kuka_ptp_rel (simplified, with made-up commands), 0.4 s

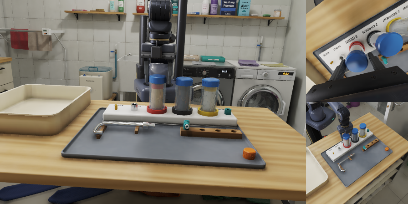R joints 15 37 71 0 72 -167, 549 -126 152, 0 0 -100, 46 89 0, 67. Torso joints 513. Camera 1370 -334 318, -93 22 -28, 22 98 3

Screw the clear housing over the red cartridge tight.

PTP_REL {A1 0.03, A2 0.02, A3 -0.10, A4 -0.03, A5 0.12, A6 -0.05}
GRIP(60.8)
